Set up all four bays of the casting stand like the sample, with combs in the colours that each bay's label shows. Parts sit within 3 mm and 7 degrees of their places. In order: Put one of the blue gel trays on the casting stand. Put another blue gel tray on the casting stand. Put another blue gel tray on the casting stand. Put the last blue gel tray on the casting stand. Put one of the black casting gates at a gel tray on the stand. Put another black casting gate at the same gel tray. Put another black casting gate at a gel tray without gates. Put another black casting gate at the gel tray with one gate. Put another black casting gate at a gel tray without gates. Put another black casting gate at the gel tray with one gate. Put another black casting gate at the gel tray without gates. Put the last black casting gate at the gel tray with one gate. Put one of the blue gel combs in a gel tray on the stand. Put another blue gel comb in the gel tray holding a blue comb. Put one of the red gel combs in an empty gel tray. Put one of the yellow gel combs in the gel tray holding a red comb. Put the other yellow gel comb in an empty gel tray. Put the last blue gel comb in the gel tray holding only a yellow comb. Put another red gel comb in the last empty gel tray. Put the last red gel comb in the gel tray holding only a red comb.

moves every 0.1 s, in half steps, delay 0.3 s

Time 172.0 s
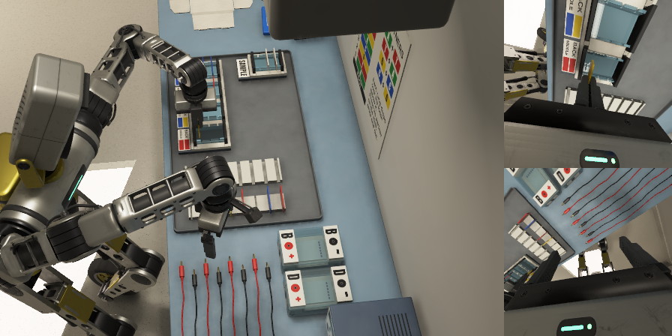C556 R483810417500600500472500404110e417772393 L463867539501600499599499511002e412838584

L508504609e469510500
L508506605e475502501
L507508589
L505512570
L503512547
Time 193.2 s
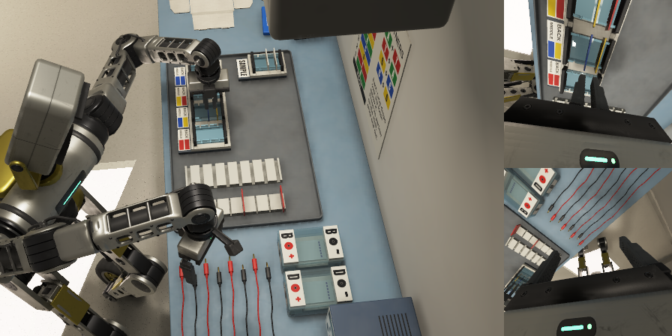C556 R476810401500600500458500409110e407771387 L473863544500600501599500511015e417837580

L534500401e581442472
L534500401497502501500e580432462
L534500401e578426452
L535502399498500499500e573416445
L535504399e570416432
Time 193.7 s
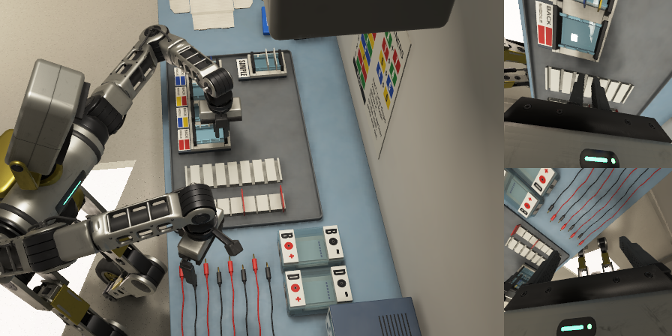C556 R476810401500600500458500409110e407772387 L481863517500600500599500511015e439823573

L534508401e566428421
L532520404e557436417
L532530411e549442412
L527538429e539460423
L520546452e529480443
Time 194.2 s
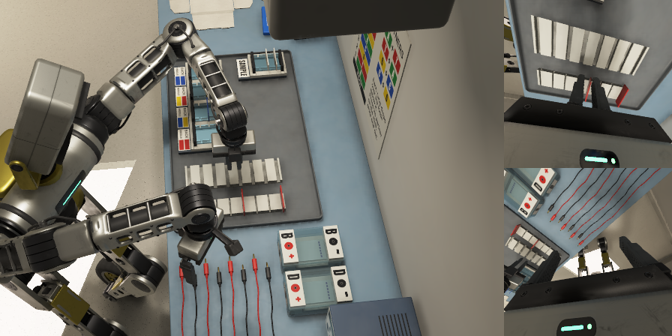C556 R476810401500600500458500409110e407771387 L490865491500600501599500511015e458802554

L511544474e518492464
L505530489e508494479
L502516496e503496490
L503506499
hold
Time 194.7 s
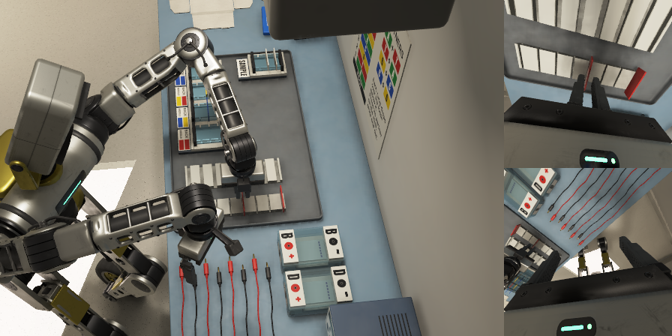C556 R476810401500600500458500409110e407771387 L494875479500600500599500511015e465796540

hold
hold
L499514502
L499528502
L500532500
L500526500
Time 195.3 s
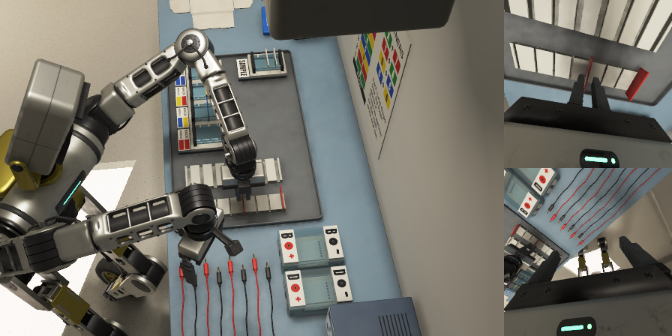C556 R476810401500600500458500409110e407771387 L495876479500600500599500511015e465796539

L500516500
L500506500
hold
L500500500500500500485
hold
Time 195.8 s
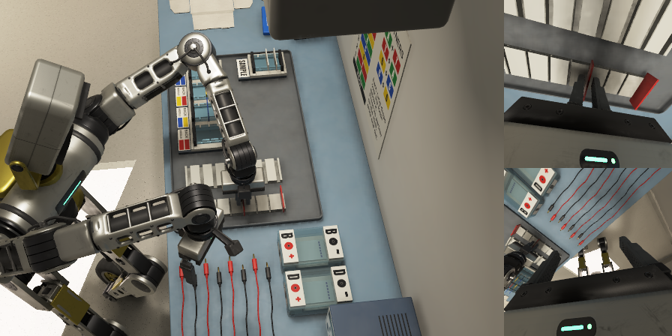C556 R476810401500600500458500409110e407771387 L495883479500600500599500511015e466798538

hold
hold
L500498500
L500488500
L499472502
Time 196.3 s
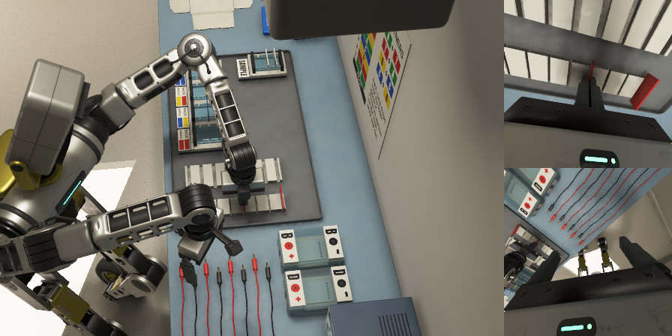C556 R476810401500600500458500409110e407771387 L495883479500600500599500511002e466798538

L498450508
L495434520
L486434545
L477448571e454514578
L472470591
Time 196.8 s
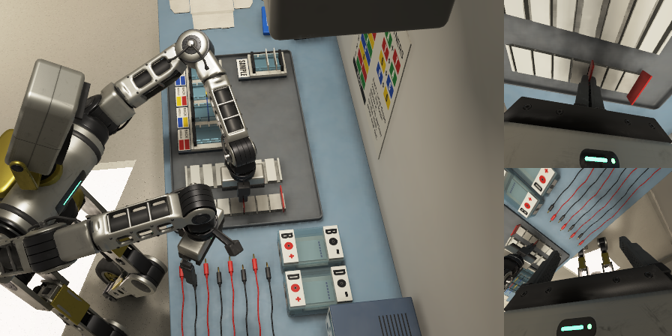C556 R476810401500600500458500409110e407771387 L494873481500600500599500511002e463794542

L471488597
L470498599
L469502601
L468504600
L468506598
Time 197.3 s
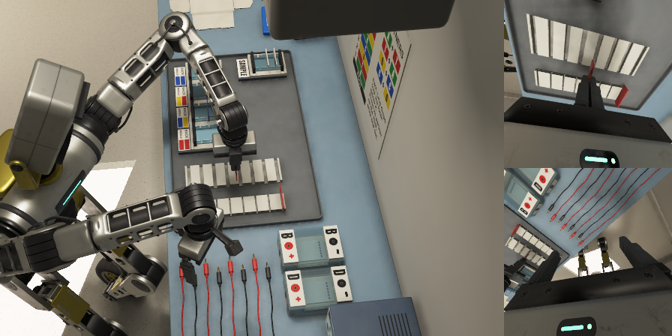C556 R476810401500600500458500409110e407771387 L488865501500600499599500511002e448806565

L470508595e440634521
L473512589e441598511
L477514576504498502500e446558509
L482516558e453530510
L488518537e464512509
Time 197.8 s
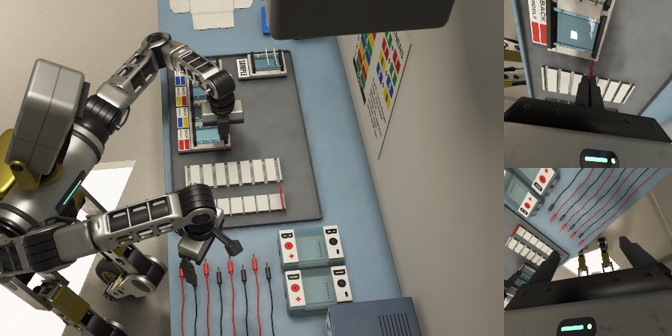C556 R476810401500600500458500409110e407772387 L480866527501600499599500510002e430840575

L495516520e479502505
hold
L499504502
hold
L500500500
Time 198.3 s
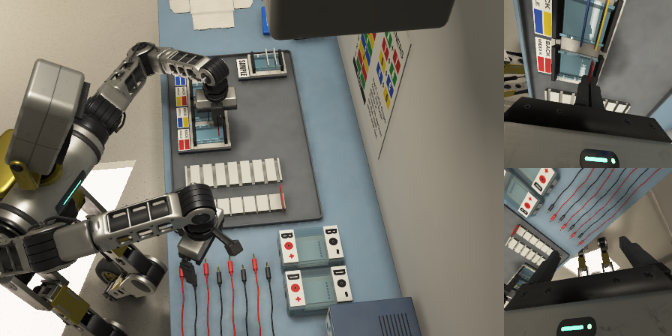C556 R476810401500600500459500409110e407771387 L476870538500600500599500511002e423844577

hold
L503508499
L502518501e495496502
L500524500e488494505
L500524500e488494505
L500522500e489498504
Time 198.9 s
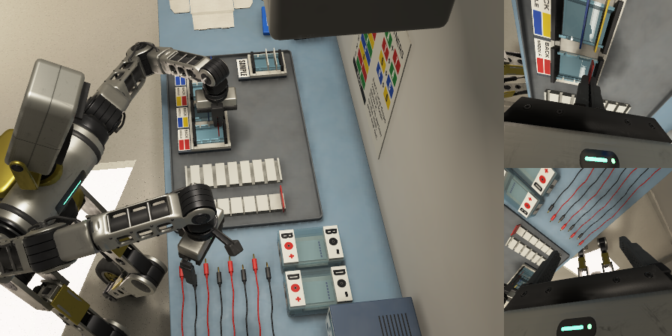C556 R476810401500600500458500409110e407771387 L476872538500600500599500511002e422844577

L500520500
L500516500
L500510500
L500504500
hold
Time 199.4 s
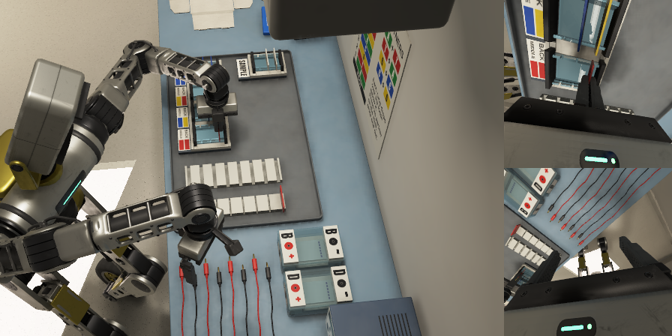C556 R476810401500600500459500409110e407771387 L476878538500600500599500511002e420843578

hold
L500500500500498500510
L500500500500498500505
L500500500500500500500
hold
L500492500500500500505
